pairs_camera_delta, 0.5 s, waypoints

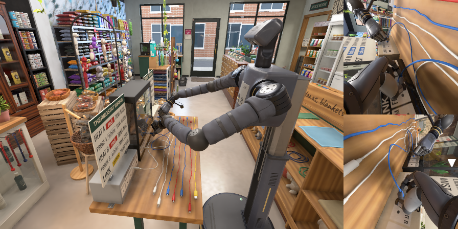R -99 26 1401, -66 66 37, -11 41 -91, 1, tips 19 35 106, 19 57 108, 7 45 63, -10 41 57, -22 41 52. L -129 132 1166, -66 65 38, -12 41 -91, 0, tips 19 -36 106, 19 -58 108, 7 -45 63, -10 -42 56, -22 -42 51. Base. Camera 1526, 0 -91 -41

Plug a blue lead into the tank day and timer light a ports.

R: position x=-10 y=-2 z=+3 rotation rx=+0.0 ry=+0.2 rz=+0.3 grip=-1 thumb thumb_x=+2 thumb_y=+20 thumb_z=-14 index index_x=+4 index_y=-20 index_z=-13 middle middle_x=+0 middle_y=+0 middle_z=+0 ring ring_x=+0 ring_y=+1 ring_z=+0 little little_x=+0 little_y=+0 little_z=+0 | L: position x=-11 y=+2 z=-2 rotation rx=-0.1 ry=+0.2 rz=-0.2 grip=-1 thumb thumb_x=+2 thumb_y=-21 thumb_z=-13 index index_x=+4 index_y=+21 index_z=-15 middle middle_x=+0 middle_y=+0 middle_z=+0 ring ring_x=+0 ring_y=-1 ring_z=-1 little little_x=+1 little_y=+1 little_z=+0 | base forward=+0 left=+0 turn_left=+0.0
